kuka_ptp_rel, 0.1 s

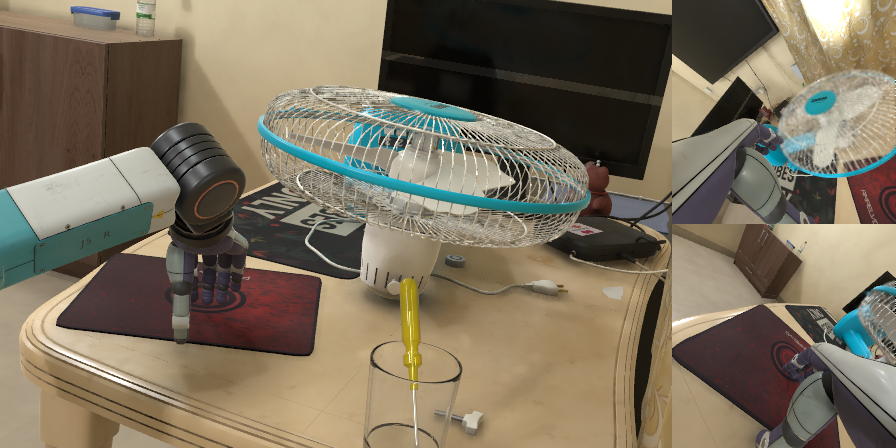R joints 25 48 -14 100 80 -76 -48, 500 -262 24, 2 4 -100, 42 91 5, 81, tips 15 -1 122, 21 95 121, 4 96 123, -12 96 120, -28 94 102. L joints 121 12 -88 81 -104 87 -110, 604 -63 382, 0 0 -100, -100 0 0, 93, tips 15 10 122, 21 -103 119, 4 -105 123, -13 -106 119, -28 -102 98. Torso joints 289. Camera 267 -1095 402, 41 86 -29, 91 -40 12

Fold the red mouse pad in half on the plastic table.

R: PTP_REL {A1 -0.40, A2 -0.07, A3 -0.03, A4 -0.10, A5 -0.11, A6 0.36, A7 -0.30}
R: GRIP(74.8)
R: SET_thumb({thumb_x 0.0, thumb_y 1.2, thumb_z -0.2})
R: SET_middle({middle_x 0.0, middle_y -1.5, middle_z -0.1})
